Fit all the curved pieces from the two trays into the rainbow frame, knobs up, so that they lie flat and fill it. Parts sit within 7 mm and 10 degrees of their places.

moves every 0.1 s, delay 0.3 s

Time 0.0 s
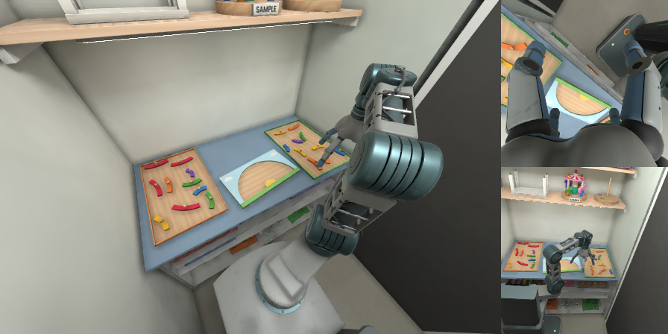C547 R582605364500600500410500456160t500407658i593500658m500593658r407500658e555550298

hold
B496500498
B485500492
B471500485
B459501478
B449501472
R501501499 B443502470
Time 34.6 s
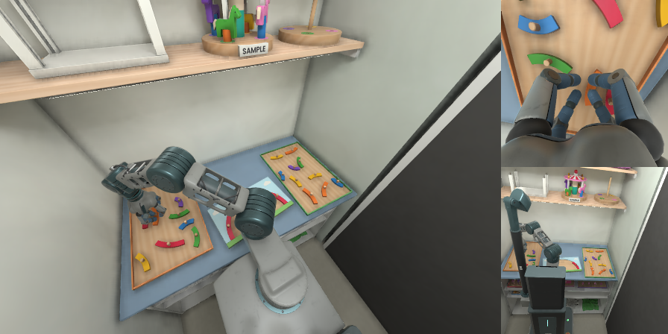C547 R387679345506600503401506512025t500478657i522500658m500522657r478500657e446585325

R482506503
R490506502500499502500
R496505501
hold
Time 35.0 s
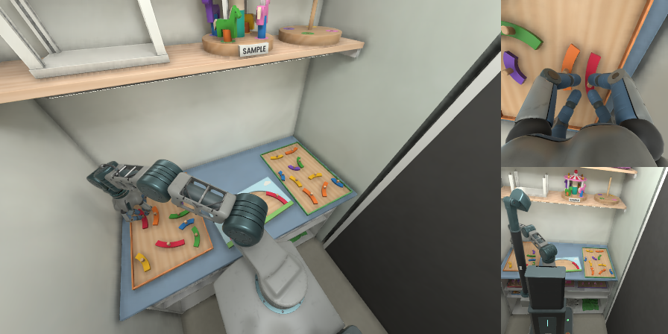C547 R370680347502600500400502509025t500478657i522500658m500522657r478500657e435596325

hold
hold
R500507500
R499513500499501500500
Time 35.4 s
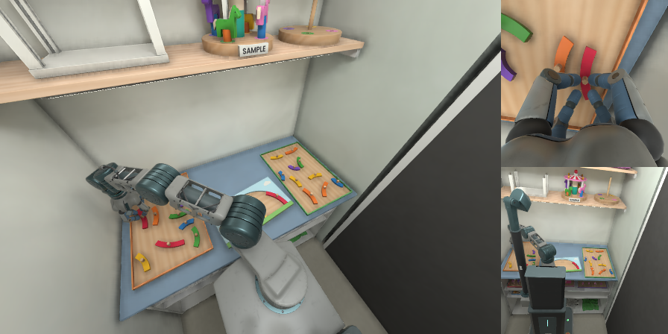C547 R367682347500600500400500508025t500478657i522500658m500522657r478500657e434599325

R499514500
R499511500t500504501i495500500m500495500r505500500
R500508500
R500505500t500504500i495500500
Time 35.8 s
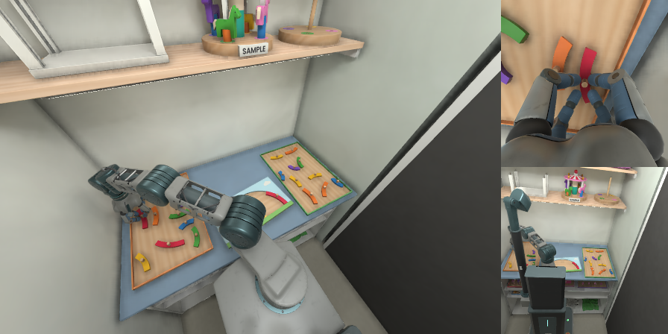C547 R367685347500600500400500508025t500478657i522500658m500522657r478500657e433600326

Rt500506500i495500500m500495500r505500500
Rt500506500i495500500m500495500r505500500
Rt500505500i495500500m500495500r505500500
Rt500500499i499500500m500497500r505500500
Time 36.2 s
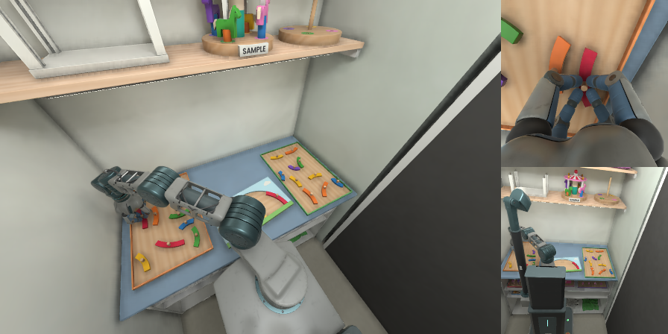C547 R367688347500600500400500509016t500482658i517500658m500517657r483500657e432602326

R500499500t500504498i495500498m500495498r504500498
R500496500t500508496i489500494m500490494r509500494
R500490500t500511494i483500490m500485491r514500491
R501484500m500485491
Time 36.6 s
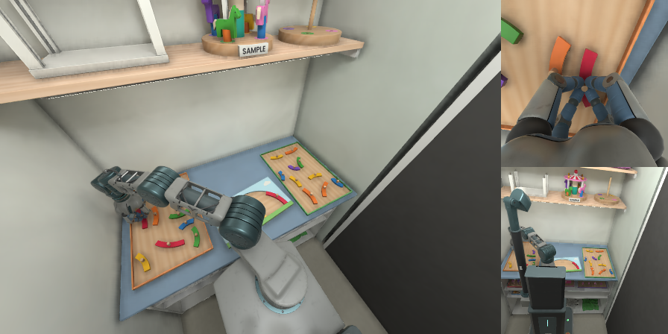C547 R367688347500600500400500509010t500485658i515500658m500514658r486500658e432602326

R504480501500498500500t500510495
R507479502500496500500
R516483504500494500500
R525488506500491500500e524480509
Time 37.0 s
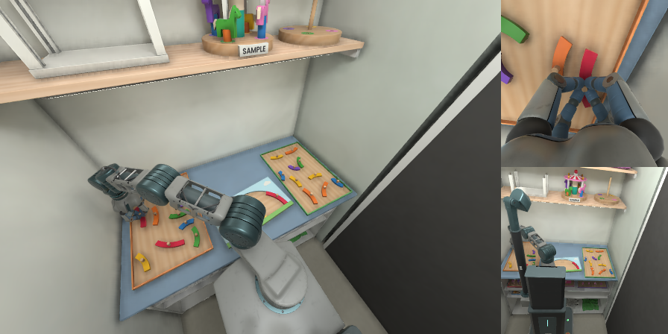C547 R367683347500600500400500508007t500487657i513500657m500513657r487500657e433600326

R536492509500490500500
R545495512500489500500
R550498513500489499500
R554500513500489499500
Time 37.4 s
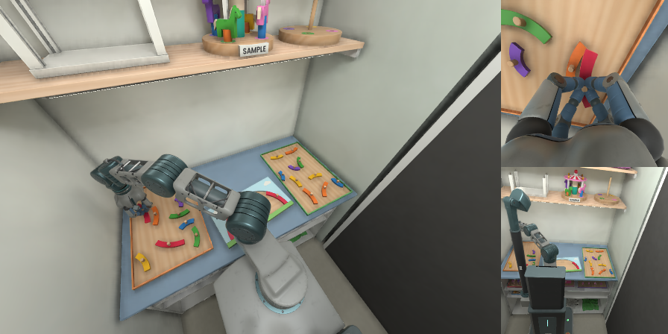C546 R373677349500600500400500500007t500487657i513500657m500513657r487500657e440592328

R555500513499489499500
R555500514499489500500
R555500514499490500500
R555500514500490499500
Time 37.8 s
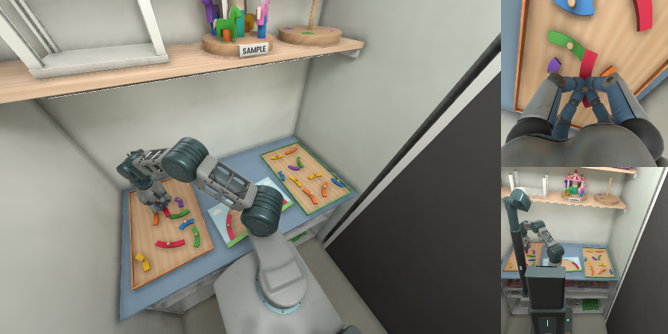C547 R393676354500600501401500484007t500487657i513500657m500513657r487500657e456581332

R555500514500489499500
R555500514500489499500
R555500514500489499500
R555500513500489500500
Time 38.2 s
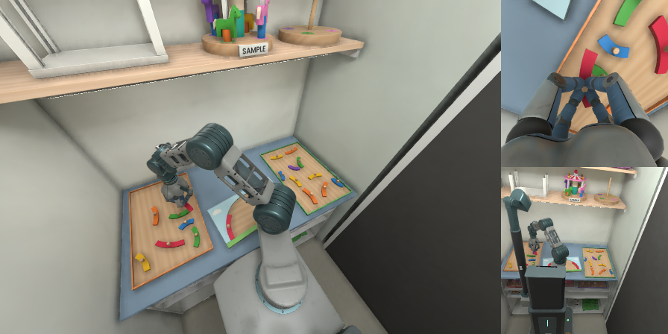C547 R419675360500600500406500467007t500487657i513500657m500513657r487500657e473572336

R554501513499489500500
R555501514499490499500e539493503
R555500514500490499500
R555500514500489500500
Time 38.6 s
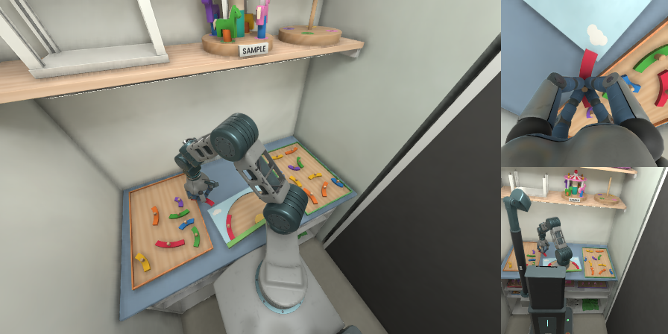C547 R440675365500600501411500453007t500487657i513500657m500513657r487500657e489565337

R554500514500489500500
R554501514500489499500
R555500514500490499500
R555500513500490499500
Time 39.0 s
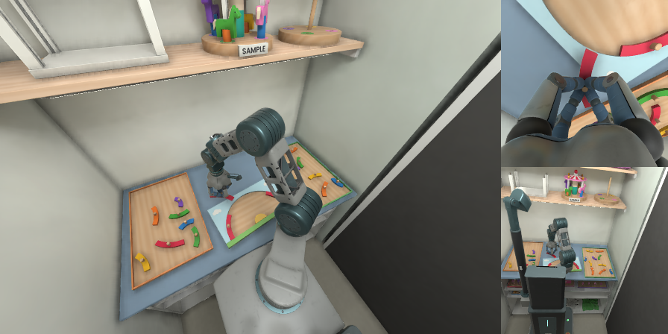C547 R466676372499600500421500439007t500487657i513500657m500513657r487500657e506562338

R551500513500489500500
R546501512500489500500
R537503509500490499500
R528504507500491499500
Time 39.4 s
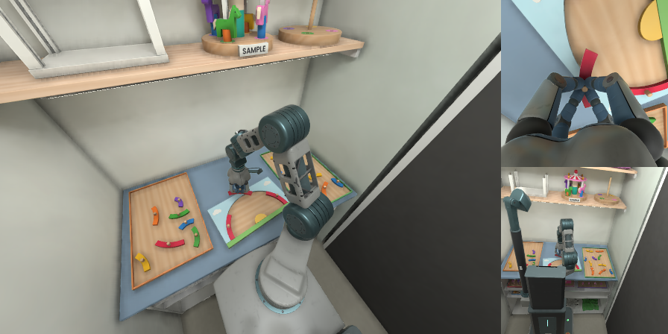C547 R489675377500600500431500427007t500487657i513500657m500513657r487500657e520560338

R517506504500493500500
R509506502500496500500
R503505501
hold
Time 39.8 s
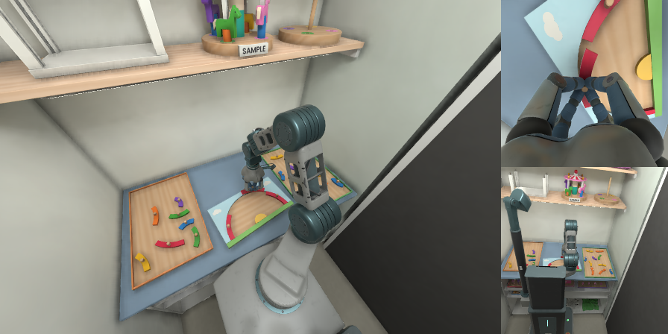C547 R503677381500600500442500418007t500487657i513500657m500513657r487500657e528559338

hold
R500501500t500509496
hold
hold
hold
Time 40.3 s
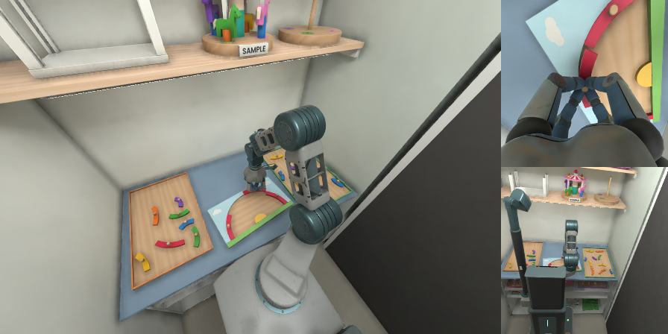C547 R504678381500600500444500417007t500487657i513500657m500513657r487500657e529560339

R499505499500499499500
R499510499500498499500
R498513499
R499512500
R500511500
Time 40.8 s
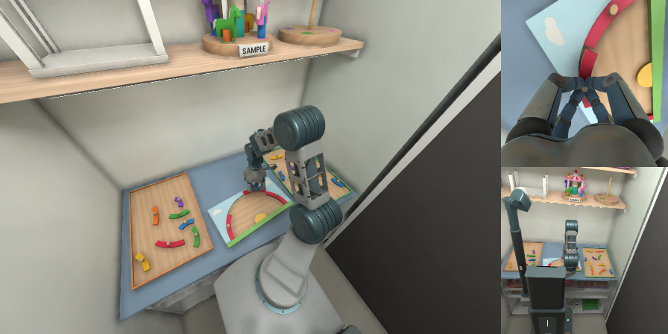C547 R504679381501600500445500417007t500487657i513500657m500513657r487500657e528560340

R500509501
R501508502
R502507504
R502506504
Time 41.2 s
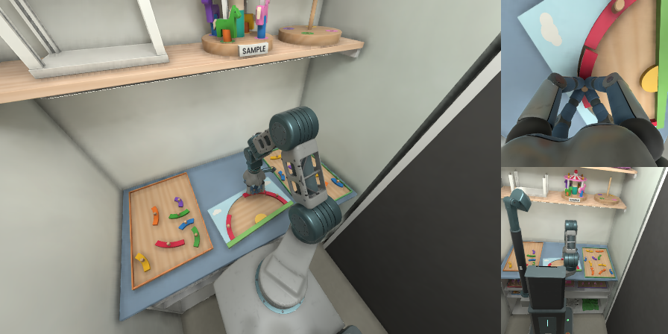C547 R504683381501600500446501416007t500487657i513500657m500513657r487500657e526562343

R501504502
hold
R500501500
hold
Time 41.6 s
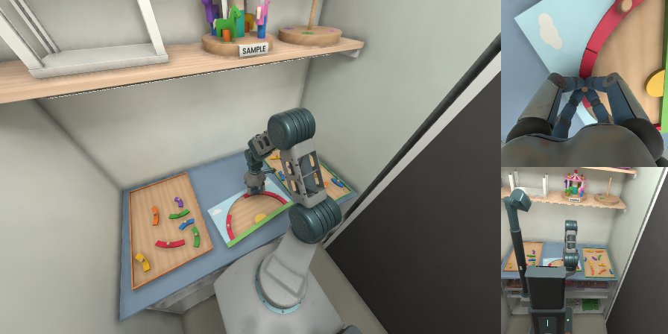C547 R505687382501600500446500416007t500487657i513500657m500513657r487500657e526564345

hold
Rt500504498i492500496m500492496r507500497
Rt500501500i500500501m500499500r501500500
Rt500498500i502500500m500502500r498500500
Rt500496500i504500500m500504500r496500500
Rt500492499i507500499m500507499r492500499
Ri508500500m500508500r492500500
Ri508500500m500508500r493500500
Ri504500500r498500500
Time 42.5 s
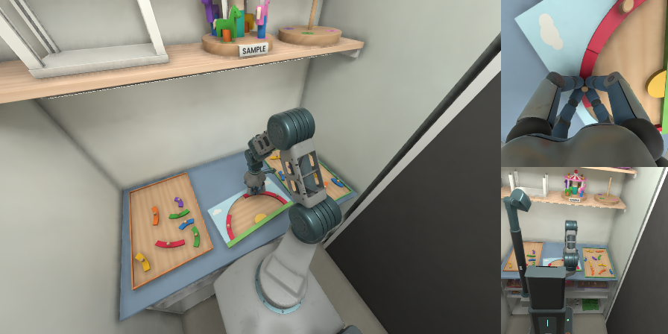C547 R505687383501600500446501416013t500484657i516500657m500516657r485500657e526564345

R500499500
R500494500t500500501i499500501m500503501
R501489501501500499500m500499501r501500501
R503484503i498500500m500498500
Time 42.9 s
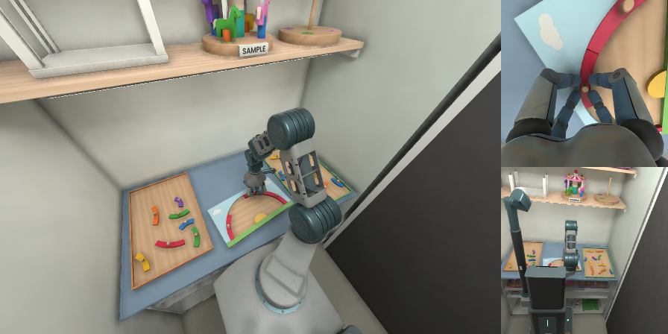C547 R505687383501600500446501416026t500478657i523500657m500523657r478500657e526564345

R506484508502501500500m500497500
R512487515503502501500
R518493523504501501500
R524497530505501500500
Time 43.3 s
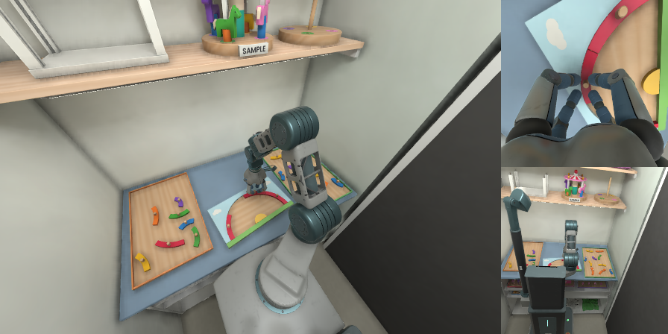C547 R506682383502600501446502416026t500478658i522500658m500523658r478500658e527562343

R529500536505502500500
R531500540505502501500e517510513
R532501541505502501500e518513514
R532501541505502501500
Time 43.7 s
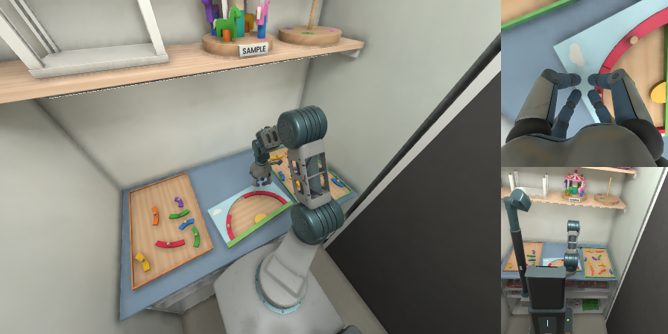C547 R514679394501600507444507417025t500478658i522500657m500522657r479500658e532562343

R532501541505501501500
R532500541505501500500
R533500541505502500500
R532500541506502501500
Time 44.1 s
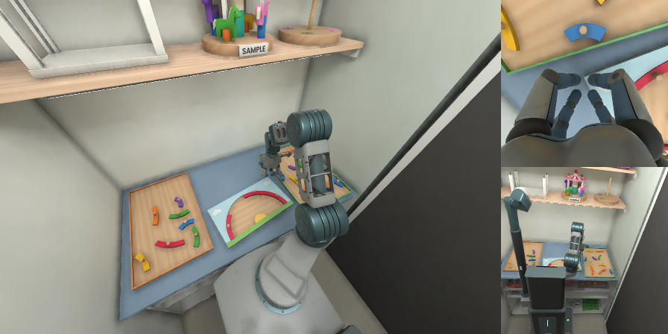C547 R527679412500599513442511420025t500478658i522500657m500522657r479500658e539566349

R532501541506502501500
R532501541505502501500
R531501541505502501500
R532500541506501501500
